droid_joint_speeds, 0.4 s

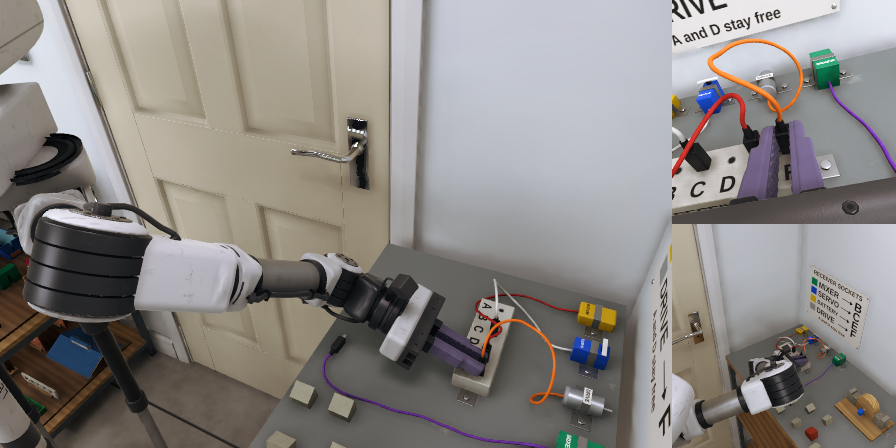R joints 63 114 -122 120 -163 70 125, 818 -218 47, 80 -51 -32, -54 -84 0, 11. Torso joints 579. Base. Camera 623 -641 608, 4 81 -59, 99 -9 -6

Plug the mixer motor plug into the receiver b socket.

[0.00, 0.00, 0.00, 0.00, 0.00, 0.00, 0.00, 0.77, 0.000, 0.000, 0.000, 0.000]
